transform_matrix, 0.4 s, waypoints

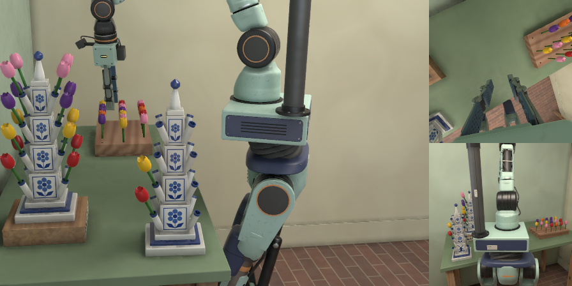R 467 -19 259, 1 -20 -98, 16 -97 20, 42. Base. Camera -147 1579 643, 17 -94 -29, -98 -19 3
matrix: 0.988 0.157 0.008 0.467 0.155 -0.968 -0.199 -0.019 -0.024 0.198 -0.980 0.259; gripper: 0.042
base: 0.000 0.000 0.000

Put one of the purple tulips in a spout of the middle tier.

matrix: 0.991 -0.106 0.082 0.537 -0.093 -0.985 -0.144 -0.153 0.096 0.135 -0.986 0.243
